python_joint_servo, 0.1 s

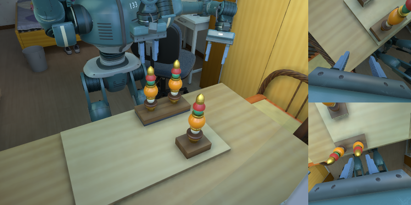R joints 136 8 -110 105 -47 71 82, 334 27 1063, 0 0 -100, -4 -100 0, 36. L joints 118 110 -107 133 -80 80 -26, 306 357 968, 27 -33 -91, -77 -64 0, 60. Torso joints 361. Base. Camera 958 -255 1404, -71 34 -62, 44 90 0
right.servo_j([2.372, 0.145, -1.928, 1.824, -0.815, 1.248, 1.438])
right.gripper.move(0.036)
left.servo_j([2.055, 1.920, -1.870, 2.321, -1.392, 1.403, -0.445])
left.gripper.move(0.060)
torso.move(0.361)
base.move(0.000, 0.000, 0.000)

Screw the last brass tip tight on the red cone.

right.servo_j([2.433, 0.255, -1.935, 1.936, -0.792, 1.257, 1.429])
right.gripper.move(0.060)
left.servo_j([2.055, 1.920, -1.872, 2.322, -1.394, 1.401, -0.444])
